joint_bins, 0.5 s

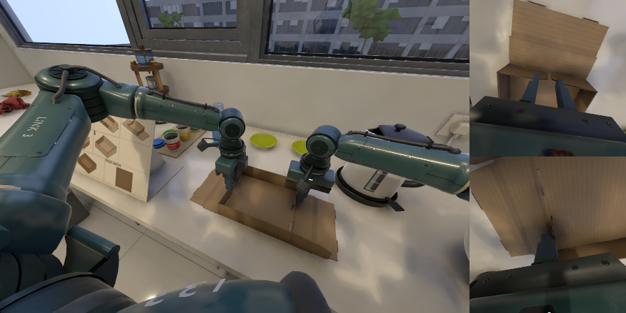R joints 90 23 -96 93 90 -84 74, 462 -57 36, 1 0 -100, 7 100 0, 0. L joints 108 39 -115 108 100 -74 -29, 432 158 56, 0 1 -100, 100 -7 0, 32. Torso joints 248. Base. Head 20 38. Camera 108 29 438, 74 27 -62, 35 -94 0

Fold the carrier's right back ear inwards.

125 95 132 84 129 125 116 0 128 128 128 128 128 128 128 83 128 128 128 128 128 128
